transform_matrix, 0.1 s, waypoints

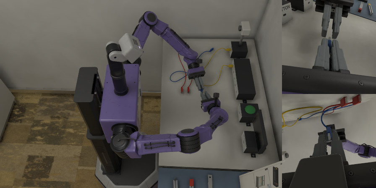R 486 155 854, -25 91 -34, -97 -26 0, 14. L 472 206 851, 25 -93 -26, -97 -26 0, 8. Base. Camera 238 -763 2224, -7 56 -83, 100 4 -6
right matrix: 0.088 -0.966 -0.245 0.486 -0.328 -0.260 0.908 0.155 -0.941 0.001 -0.339 0.854; gripper: 0.014
left matrix: 0.069 -0.966 0.251 0.472 -0.250 -0.260 -0.933 0.206 0.966 0.002 -0.259 0.851; gripper: 0.008
base: 0.000 0.000 0.000

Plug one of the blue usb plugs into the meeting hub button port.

right matrix: 0.087 -0.966 -0.242 0.482 -0.328 -0.257 0.909 0.169 -0.941 0.000 -0.340 0.850
left matrix: 0.072 -0.966 0.248 0.472 -0.256 -0.258 -0.932 0.206 0.964 0.004 -0.266 0.851; gripper: 0.000
base: 0.000 0.000 0.001
